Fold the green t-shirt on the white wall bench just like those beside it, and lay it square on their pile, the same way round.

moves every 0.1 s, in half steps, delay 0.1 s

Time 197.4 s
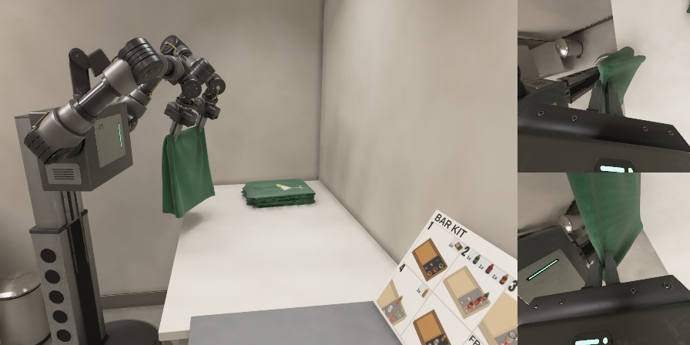C516 R415561601458590512586544475007e420490531 L428560649458590512586544475007e400476674

B485499577
B485499574
B486499568
B487499563
L501500496 B488499557
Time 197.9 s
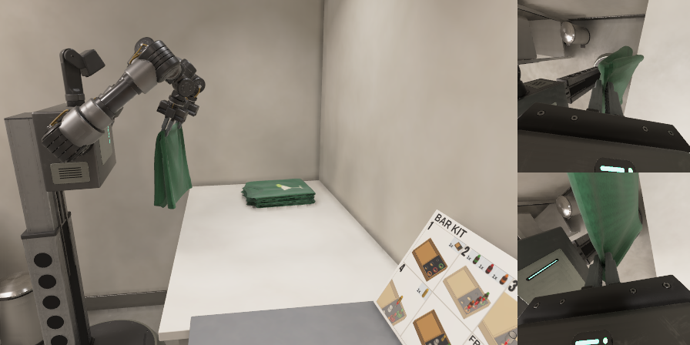C516 R400561623456590501590544499007e423490556 L400560672456590501590544499007e368476689

B489499551
B491499545
B492499538
L502498499 B494499530
R503500497 B495500523
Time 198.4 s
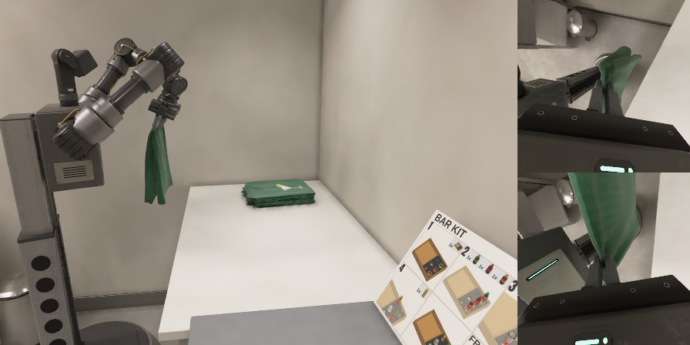C516 R387561634457590493589544514007e422490572 L379560683457590493589544514007e346476694

B496500516
L503500497 B498500509
R501498498 B500500503
B507500499
B517500499
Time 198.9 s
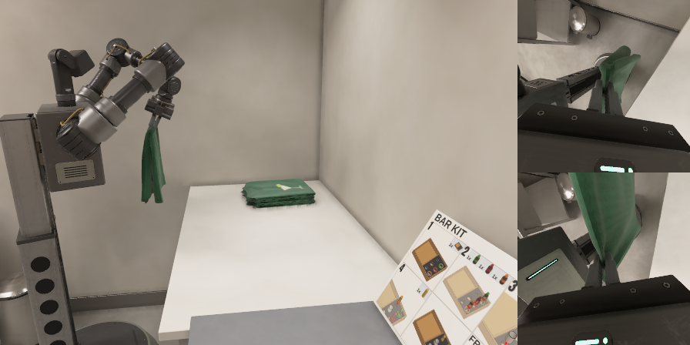C516 R384560636457590491588544518007e423490575 L374560685457590492588544518007e343476695

B527500498
B537499496
B546499496
B553499499
B558499500
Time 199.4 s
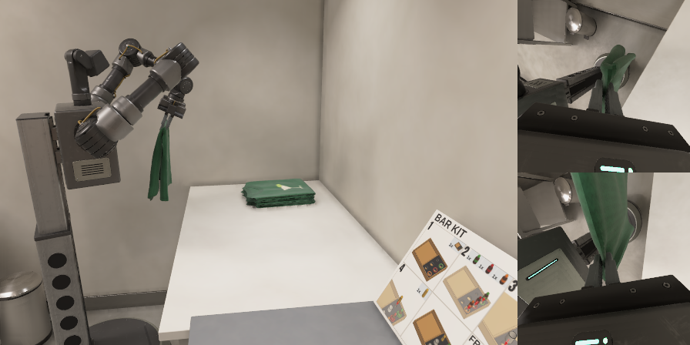C516 R402560645457590491588544518007e442490584 L392560694457590492588544518007e362476704

B563499500
B567500500
B567500501
B567500500
B564500499
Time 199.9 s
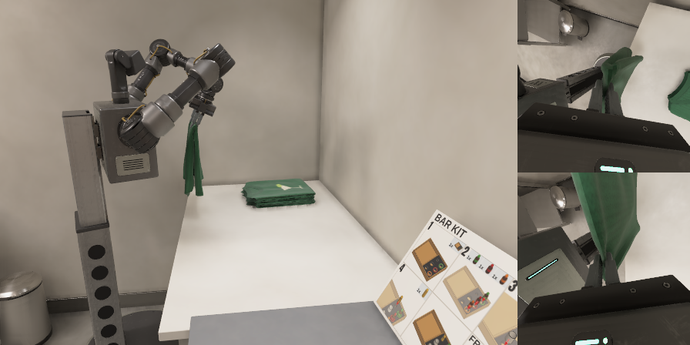C516 R434561661457590491588544518007e474490601 L424560710457590492588544518007e394476721

B561500499
B555500499
B548500500
B540500500
B530500500
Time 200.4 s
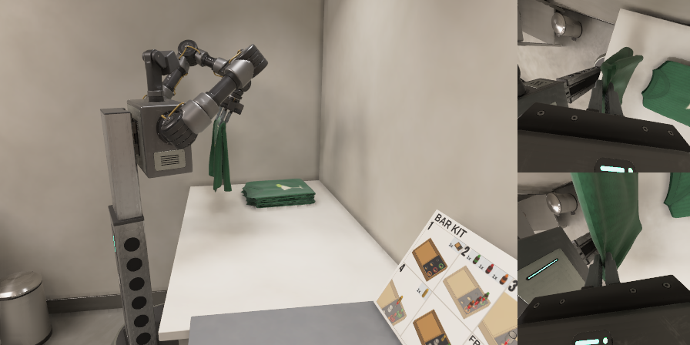C516 R461561675457590491588544517007e499490613 L451561724457590492588544517007e420476734

B520500500
B510500500
hold
hold
hold
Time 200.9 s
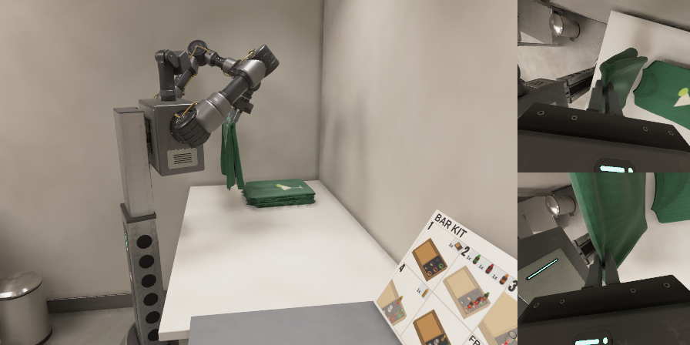C516 R467561678457590491588544517007e504490616 L457560727457590492588544517007e425476736

hold
hold
hold
hold
hold
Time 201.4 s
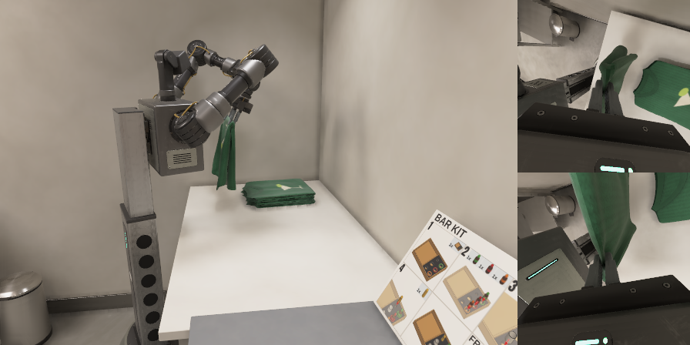C516 R467561678457590491588544517007e504490616 L457560727457590492588544517007e425476736

hold
hold
hold
hold
hold
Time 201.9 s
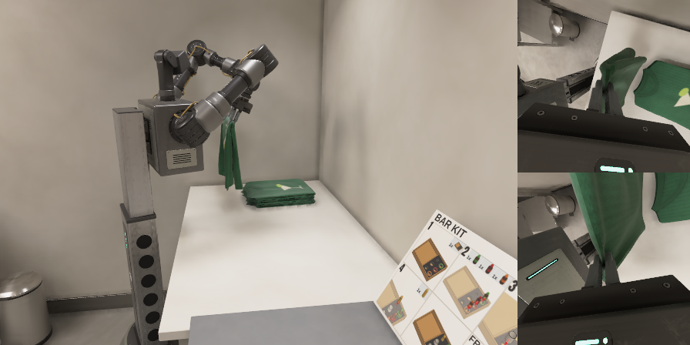C516 R467561678457590491588544517007e504490616 L457560727457590492588544517007e425476736

hold
hold
hold
hold
hold
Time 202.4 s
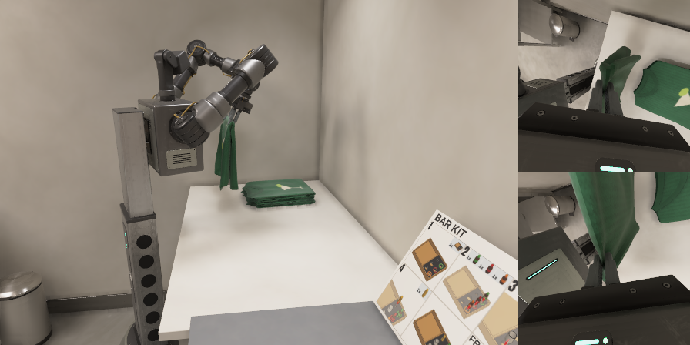C516 R467561678457590492588544517007e504490616 L457560727457590492588544517007e425476736

hold
hold
hold
hold
hold
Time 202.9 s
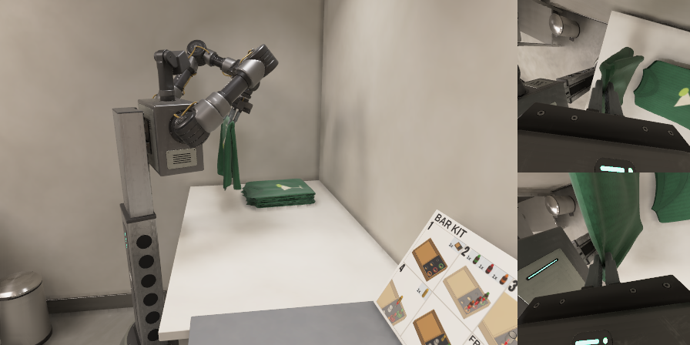C516 R467560678457590492588544517007e504490616 L457560727457590492588544517007e425476736

hold
hold
hold
hold
hold
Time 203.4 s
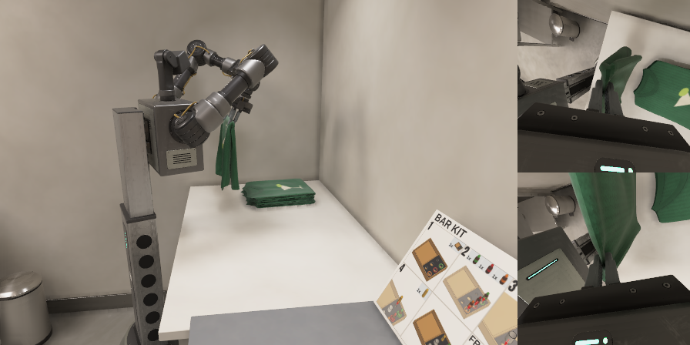C516 R467560678457590492588544517007e504490616 L457560727457590492588544517007e425476736

B504500499
B515500496
B530500492
B539500489
B539500488
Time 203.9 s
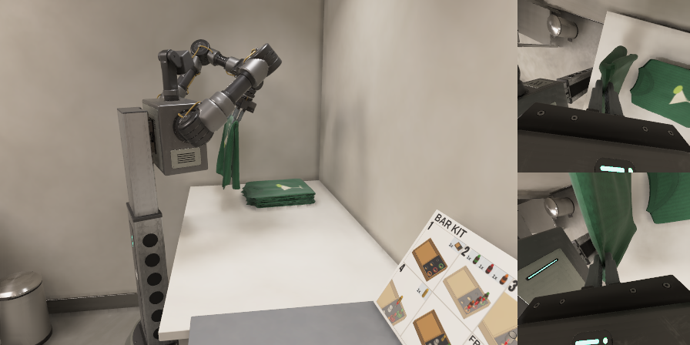C516 R477560681457590493589543516007e514490619 L468560730457590493589543516007e437476741

B529500490
B514500495
hold
hold
hold
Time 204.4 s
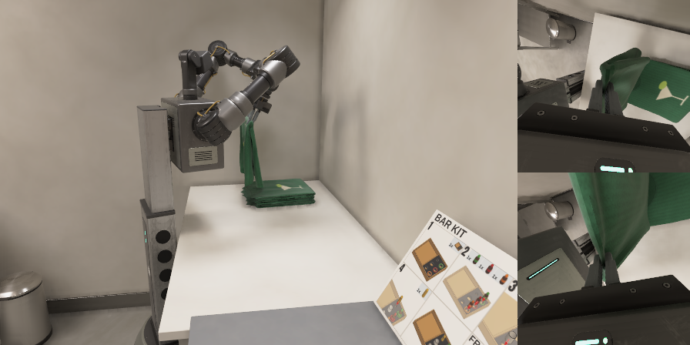C516 R487561684456590493589544514007e521490619 L479560733456590494589544514007e444476744

hold
hold
hold
hold
hold
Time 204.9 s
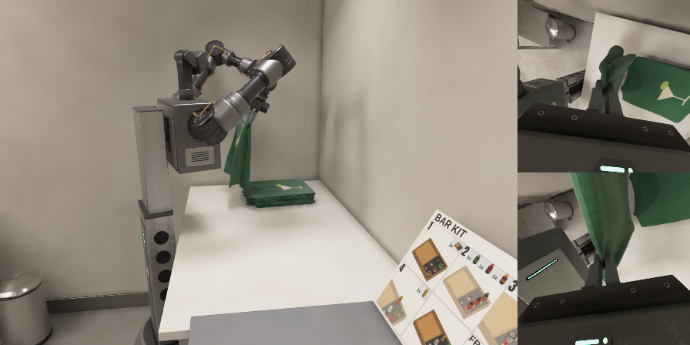C516 R487561684456590493588545514007e520490620 L479561733456590493589544514007e446476743

hold
hold
R504502501
hold
hold
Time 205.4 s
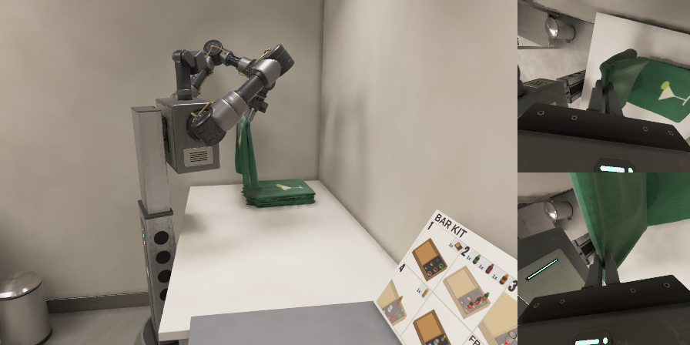C516 R486561684457590493589544514007e520490620 L478560733457590494589544514007e445476743

hold
hold
hold
hold
hold
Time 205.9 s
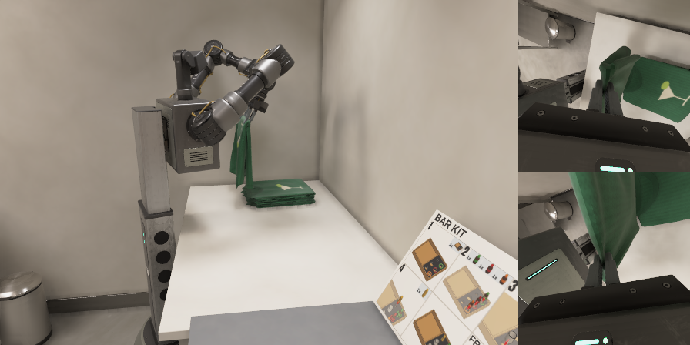C516 R485561683457590493589544514007e520490620 L477560732457590494589544514007e445476743

hold
hold
hold
hold
hold
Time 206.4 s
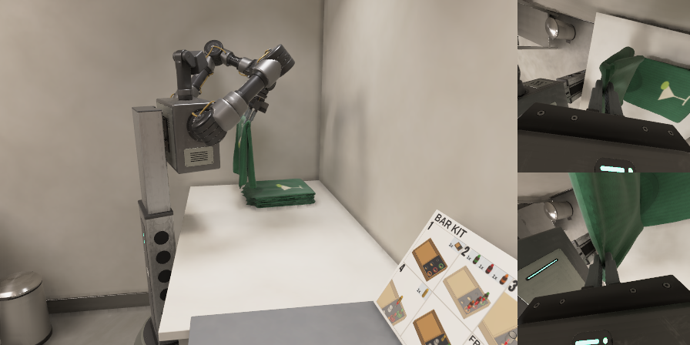C516 R485561683457590493589544514007e520490620 L477560732457590494589544514007e445476743

hold
L500500500
hold
hold
hold
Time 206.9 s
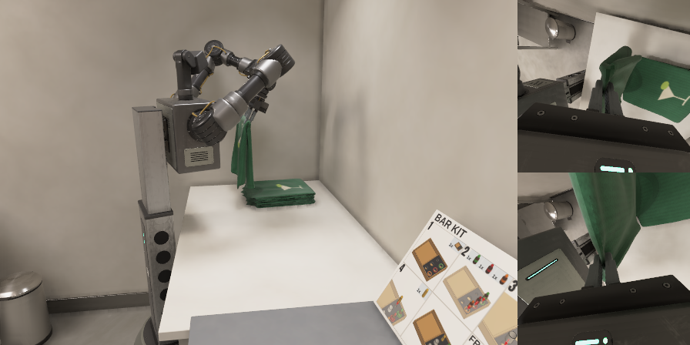C516 R486561683457590493589544514007e520490620 L478560732457590494589544514007e445476743

hold
hold
hold
hold
hold
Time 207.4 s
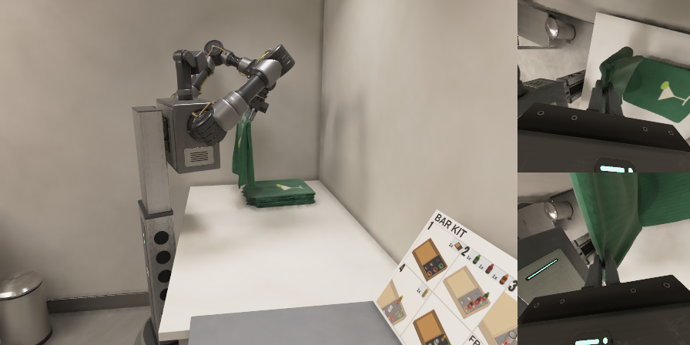C516 R486561683457590493589544514007e520490620 L478560733457590493589544514007e445476743

hold
hold
hold
hold
hold
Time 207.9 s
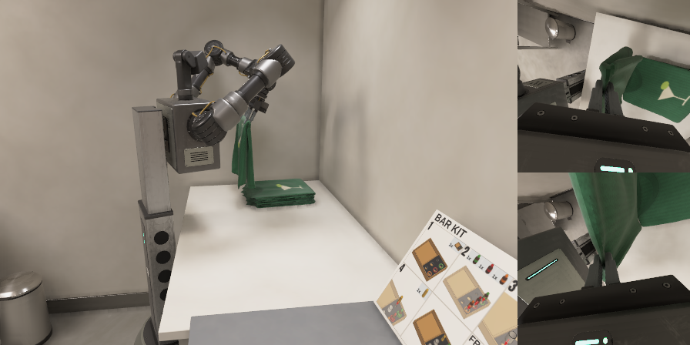C516 R486561683457590493589544514007e520490620 L478560732457590493589544514007e445476743

hold
R498502499 L498502499499500502500
R497504497501500502500 L496504499499498502500
R495506497501500504500 L493506498499498504500
R495508497499500504500 L493506496
R492510494500498506500 L490510495499498504500
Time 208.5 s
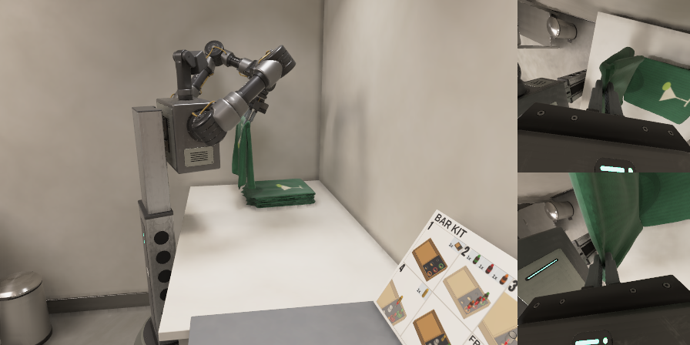C516 R485561683456589493588545514007e522491620 L477561732455589492588545514007e446477744

R490514493500498506500 L488514493500498506500
R488518495500498506500 L486518494498498509500
R490522495498498509500 L488522493498500509500
R493526496498498509500 L490526495498500507500
R496532495498500509500 L494530495500500506500
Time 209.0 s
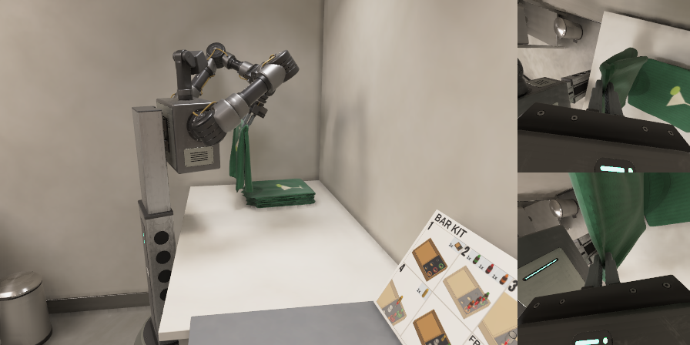C516 R482566682450586492585551515007e526498620 L474566731450586491585551515007e449481747

R497536497498500509500 L497536497498498509500
R499538496 L499540496498498509500
R501538498499498504500 L501538498
R504536499 L504534499501500502500
R511532501501500502500 L511530503
